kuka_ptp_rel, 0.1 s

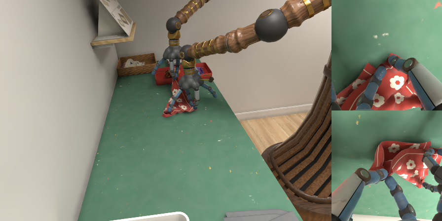R joints 41 79 -112 75 89 -59 -31, 781 -276 126, 6 13 -99, 41 90 14, 0, tips 0 -11 179, 141 0 160, -1 8 176, -140 0 160. L joints -8 59 -85 43 63 -78 -17, 708 -109 20, -5 11 -99, -31 94 12, 13, tips 0 18 184, 139 0 161, 0 -15 179, -140 0 160. Torso joints 482. Base. Camera 867 926 644, 0 -85 -52, -99 7 -10

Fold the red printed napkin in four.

R: GRIP(0.5)
L: PTP_REL {A1 -0.43, A2 0.11, A3 0.12, A4 -0.68, A5 0.16, A6 -0.16, A7 -0.21}
L: GRIP(8.2)
L: SET_thumb({thumb_x 0.0, thumb_y -1.9, thumb_z -0.1})
